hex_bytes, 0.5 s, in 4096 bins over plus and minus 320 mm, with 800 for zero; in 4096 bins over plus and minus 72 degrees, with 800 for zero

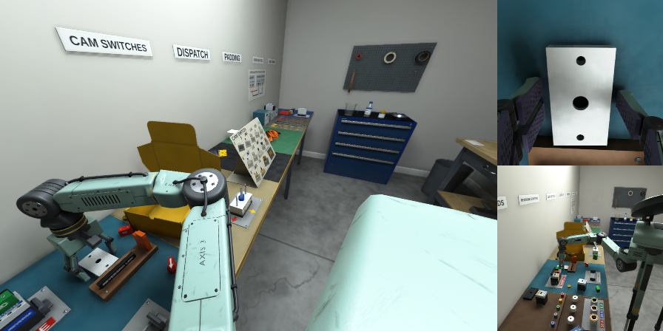R -456 504 299, 0 100 0, 36 0 93, 72. Base. Camera 525, 0 50 87, 100 0 0

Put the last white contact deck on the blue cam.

8008007FD800800800977800800800
